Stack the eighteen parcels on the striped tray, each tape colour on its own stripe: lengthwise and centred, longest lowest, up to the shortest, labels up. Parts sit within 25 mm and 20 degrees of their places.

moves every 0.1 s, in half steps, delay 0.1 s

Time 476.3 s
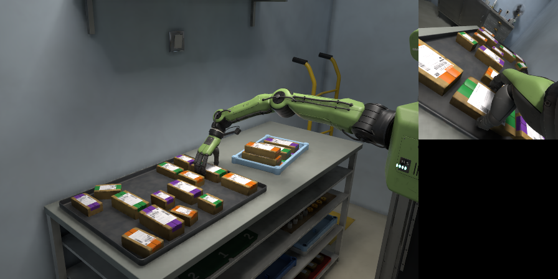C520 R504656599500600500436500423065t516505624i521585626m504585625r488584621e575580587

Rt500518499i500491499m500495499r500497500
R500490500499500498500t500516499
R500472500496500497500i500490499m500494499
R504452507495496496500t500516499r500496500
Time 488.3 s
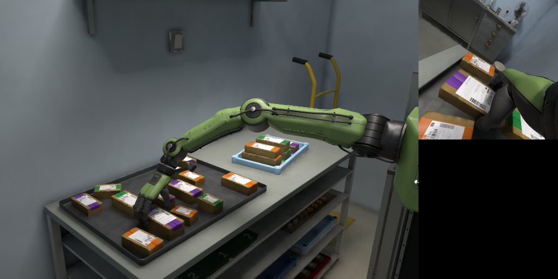C520 R462655506500600500433500426073t516502625i521590625m504591625r488592622e541575527

Rt500504500i500494500m500495500r500495500
Rt500504500i500494500m500495500r500495500
Rt500504500i500495500m500495500r500495500
Rt500499500i500499500m500495500r500495500
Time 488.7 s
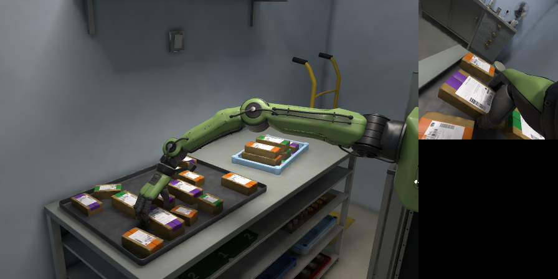C520 R462655506500600500433500426064t515506625i521584625m504585625r488586622e541575527

Rt500501500m499500500r500494500
Rt500507500i500497500m500500499r500496500
Rt500515500i500493500m500499500r500499500
Rt500518499i500491499m500496499r500498500
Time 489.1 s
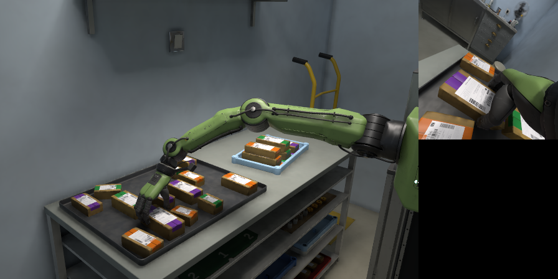C520 R462655506500600500433500426063t515505624i521583625m504584625r488582622e541575527

R500498500m500496500
R500484500498500497500t500516499i500490499m500495499r500496499
R498468501496498493500
R498446505495494491500
R504430516494490490500t500516499
